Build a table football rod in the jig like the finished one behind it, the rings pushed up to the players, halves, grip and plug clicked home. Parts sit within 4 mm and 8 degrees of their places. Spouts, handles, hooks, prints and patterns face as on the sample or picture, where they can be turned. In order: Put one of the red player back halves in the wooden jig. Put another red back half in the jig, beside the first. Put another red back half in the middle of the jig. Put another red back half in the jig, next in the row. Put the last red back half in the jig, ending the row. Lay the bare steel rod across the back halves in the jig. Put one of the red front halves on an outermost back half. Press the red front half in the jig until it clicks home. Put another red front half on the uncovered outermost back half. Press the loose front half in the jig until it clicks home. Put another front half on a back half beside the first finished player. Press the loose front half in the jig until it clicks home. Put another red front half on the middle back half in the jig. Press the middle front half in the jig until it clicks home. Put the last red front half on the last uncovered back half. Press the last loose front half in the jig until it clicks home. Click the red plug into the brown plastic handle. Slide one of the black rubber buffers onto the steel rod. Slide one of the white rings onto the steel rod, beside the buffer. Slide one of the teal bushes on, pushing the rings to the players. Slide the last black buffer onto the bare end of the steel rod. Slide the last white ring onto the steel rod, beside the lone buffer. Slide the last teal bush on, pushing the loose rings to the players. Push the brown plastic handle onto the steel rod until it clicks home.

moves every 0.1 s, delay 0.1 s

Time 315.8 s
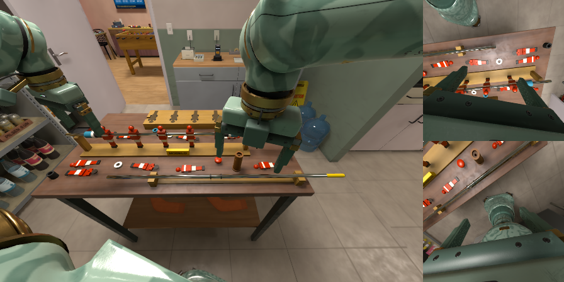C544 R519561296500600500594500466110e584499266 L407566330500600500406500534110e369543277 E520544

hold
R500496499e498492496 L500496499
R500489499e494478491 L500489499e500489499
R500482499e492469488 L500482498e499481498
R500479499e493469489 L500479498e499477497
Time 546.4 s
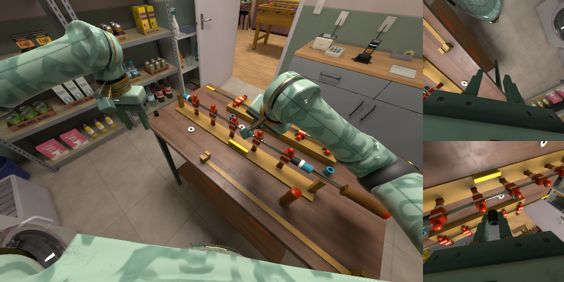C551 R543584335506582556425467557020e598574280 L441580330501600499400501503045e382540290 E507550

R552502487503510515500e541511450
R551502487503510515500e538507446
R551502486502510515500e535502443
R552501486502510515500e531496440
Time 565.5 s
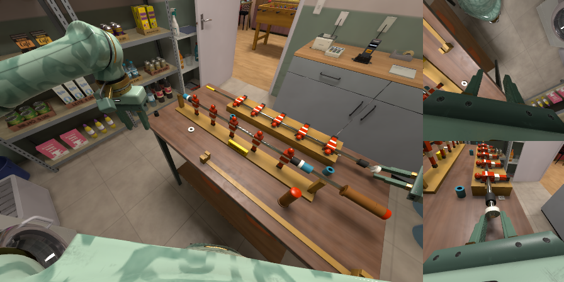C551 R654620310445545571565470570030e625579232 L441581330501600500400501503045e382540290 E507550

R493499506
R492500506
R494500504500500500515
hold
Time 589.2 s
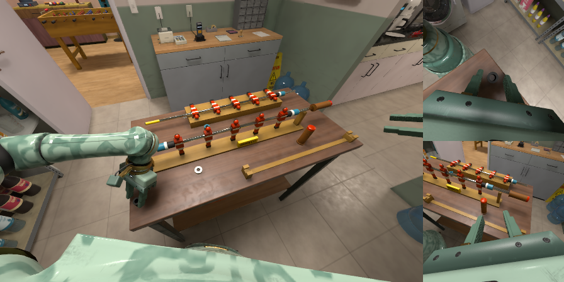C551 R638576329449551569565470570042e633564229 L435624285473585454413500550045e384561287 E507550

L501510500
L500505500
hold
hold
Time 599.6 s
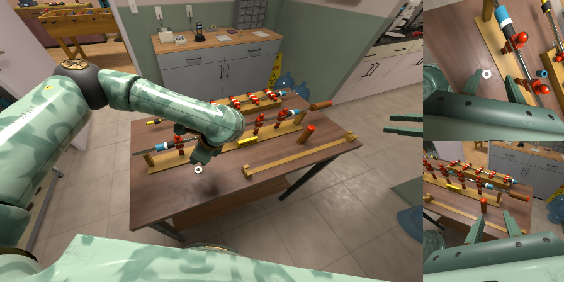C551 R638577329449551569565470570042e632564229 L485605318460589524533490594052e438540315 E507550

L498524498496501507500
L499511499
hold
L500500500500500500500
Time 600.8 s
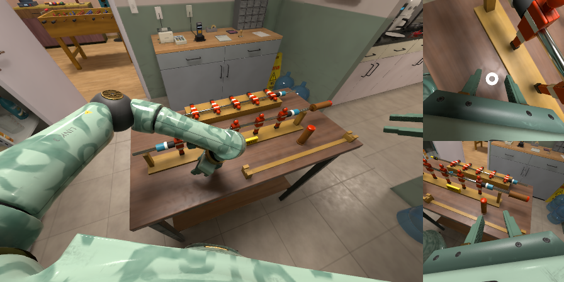C551 R638577329449551569565470570042e633564229 L485623318451585518534500594052e444554313 E507550

L500511500
L500504500
hold
hold
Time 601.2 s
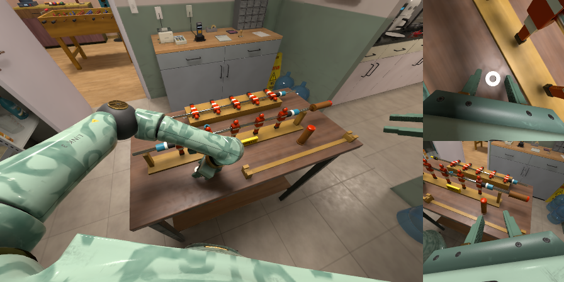C551 R638576329449551569565470570042e633564229 L485629318451585518534500594052e444558312 E507550

L500500500500500500471
hold
hold
hold
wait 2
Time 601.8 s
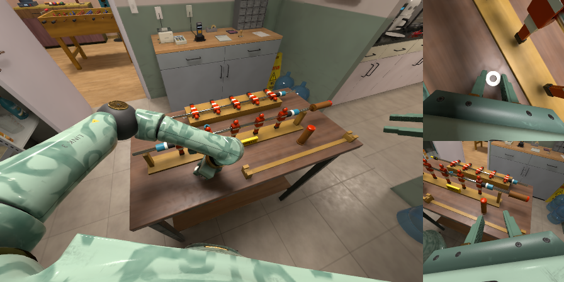C551 R638577329449551569565470570042e632564229 L485629318451585518534500594030e444559312 E507550

hold
L499499499500500500491
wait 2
L500500500
L500498500
L500491500501500499500
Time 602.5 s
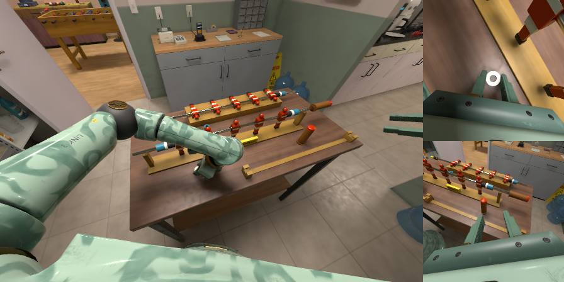C551 R638577329449551569565470570042e632564229 L484629318451585518534500594030e443558312 E507550

L500481500502500498500
L501468500503500495500e489478505
L502456501505500491500e483472505
L502450501507499489500e480467504
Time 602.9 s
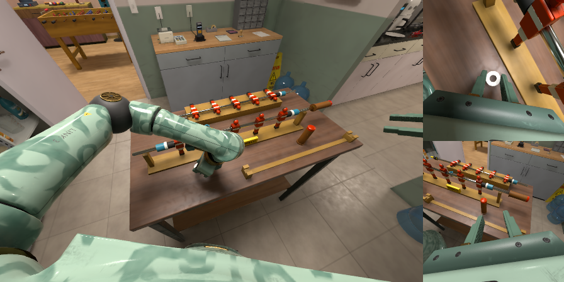C551 R638577329449551569565470570042e632564229 L485621318455587521535496594030e441552314 E507550

L501448502507499488500
L498447504508499486500
L494450507508499485500
L484458514508499484500e453490491
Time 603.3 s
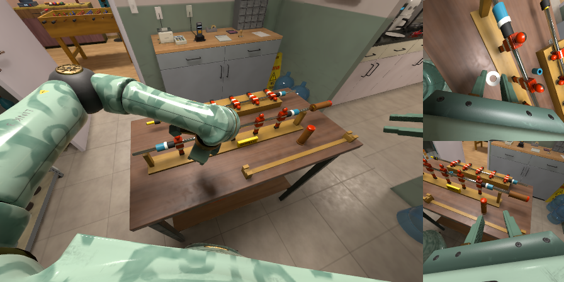C551 R638577329449551569565470570042e632564229 L485599319472591530531479593030e431538315 E507550

L474469520507499484500
L465482525506499484500
L459492528506499484500
L457498530506499485500
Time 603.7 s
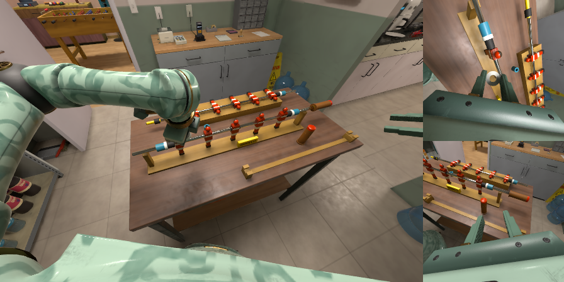C551 R638576329449551569565470570042e633564229 L476584327493592539523463590030e407538308 E507550

L456499530505499486500
L457500529505499486500
L457499529505500486500
L456499529505500486500
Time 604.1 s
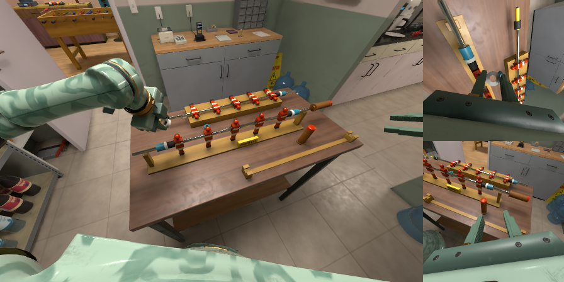C551 R638576329449551569565470570042e633564229 L457584340513588546513453587030e383548291 E507550

L457499528504500485500
L457499529503500485500
L458498529503500485500
L458499529503500484500
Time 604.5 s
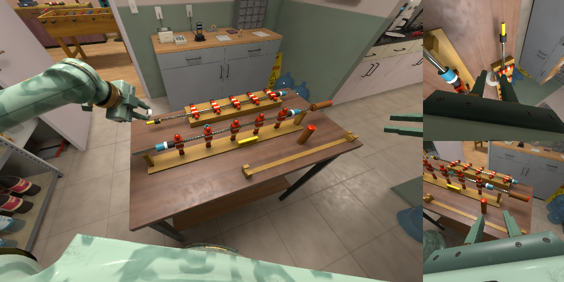C551 R638576329449551569565470570042e633564229 L438584352531581551502446584030e371548274 E507550

L458502528503501484500
L462511525503501483500
L469521521503501482500
L479534514503501482500
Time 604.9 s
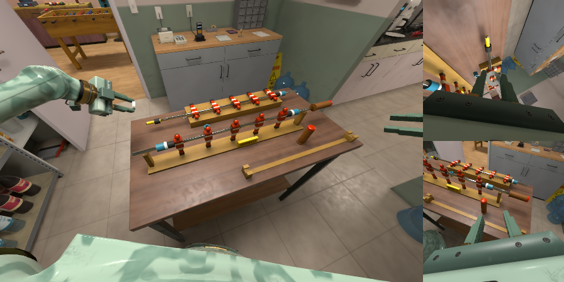C551 R638576329449551569565470570042e633564229 L420585364550569553489444582030e368548268 E507550

L489543508503501483500
L497546503502501485500
L501543501501502487500
L502534499501502490500
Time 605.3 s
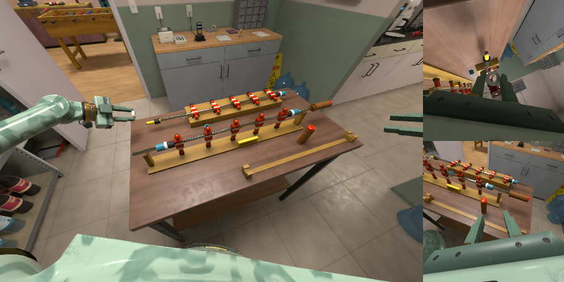C551 R638576329449551569565470570042e633564229 L414602369566552554476446581030e371559269 E507550

L502523499500501493500e512525502
L502511499
L501504499
hold
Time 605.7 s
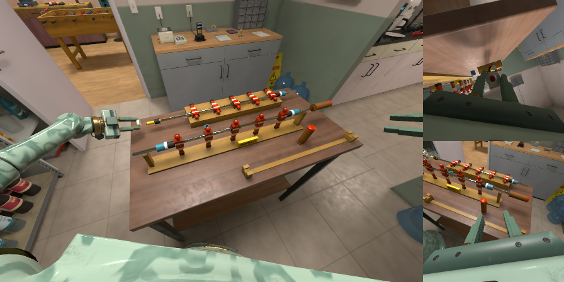C551 R638576329449551569565470570042e633564229 L415613369572544553472449581030e375569270 E507550

hold
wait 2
L501505504
L502510508501499500500e510514506
L504513510501499501500e513518507
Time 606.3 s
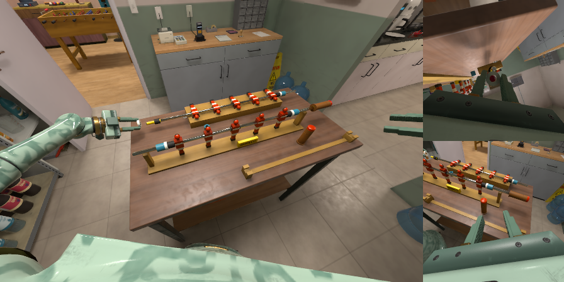C551 R638576329449551569565470570042e633564229 L415614370572545553472449581030e376570271 E507550

L506511510e514516507
L508506507
L508502504
L509500503
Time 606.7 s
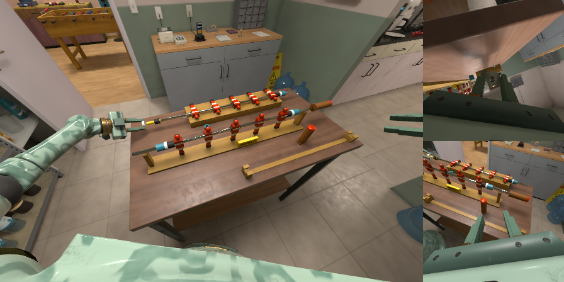C551 R638576329449551569565470570042e633564229 L417618373571545554472448581030e381576274 E507550

L509499503
L508499502
L506499502
hold
